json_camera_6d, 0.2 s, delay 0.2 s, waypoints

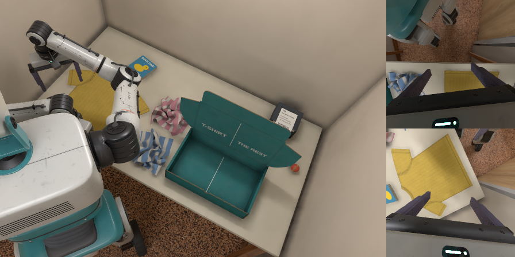R -511 -180 1179, -11 47 88, -91 32 -28, 128. L -423 54 1135, -11 47 88, -95 -32 5, 128. Base. Camera 1179, 11 -47 -88
{"right": {"position": [-0.511, -0.180, 1.179], "rotation": [0.411, 0.825, -0.388, -0.905, 0.318, -0.281], "gripper": 0.128}, "left": {"position": [-0.423, 0.054, 1.135], "rotation": [-0.301, 0.826, -0.477, -0.947, -0.316, 0.052], "gripper": 0.128}, "base": [0.000, 0.000, 0.000]}

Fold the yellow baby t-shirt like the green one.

{"right": {"position": [-0.511, -0.180, 1.179], "rotation": [0.411, 0.825, -0.389, -0.905, 0.319, -0.280], "gripper": 0.128}, "left": {"position": [-0.422, 0.054, 1.134], "rotation": [-0.301, 0.829, -0.471, -0.948, -0.314, 0.053], "gripper": 0.128}, "base": [0.069, -0.007, -0.198]}
